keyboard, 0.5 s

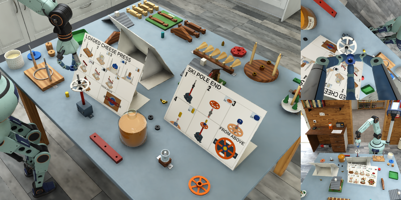R -355 875 1117, 0 100 0, -79 0 62, 21, tips 0 -20 145, 15 8 145, -16 9 145. Base. Camera 1169, 0 70 72, 100 0 0

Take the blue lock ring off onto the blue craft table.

> a92 f28 w19 e29 x15
